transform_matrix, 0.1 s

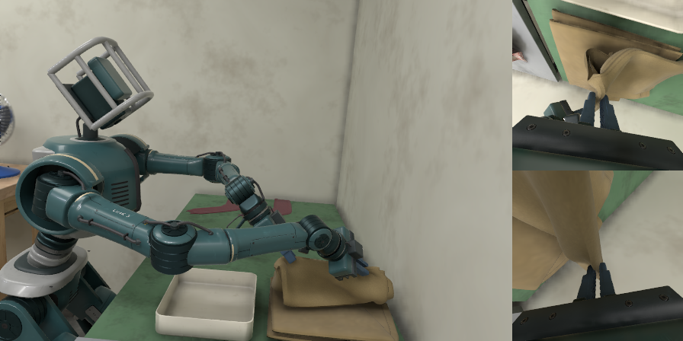R 756 -154 139, 69 46 -56, 3 76 65, 8. L 579 -132 148, 66 -13 -74, 8 99 -10, 10. Base. Camera 474 -1087 551, 1 98 -20, 100 1 7
right matrix: -0.725 0.031 0.688 0.756 0.467 0.756 0.458 -0.154 -0.507 0.654 -0.562 0.139; gripper: 0.008
left matrix: -0.750 0.076 0.657 0.579 -0.012 0.992 -0.129 -0.132 -0.661 -0.105 -0.743 0.148; gripper: 0.010
base: 0.000 0.000 0.000

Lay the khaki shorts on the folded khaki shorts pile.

right matrix: -0.722 0.028 0.691 0.757 0.464 0.761 0.454 -0.161 -0.513 0.648 -0.562 0.133; gripper: 0.005
left matrix: -0.750 0.085 0.656 0.579 -0.006 0.991 -0.135 -0.139 -0.661 -0.105 -0.743 0.143; gripper: 0.006
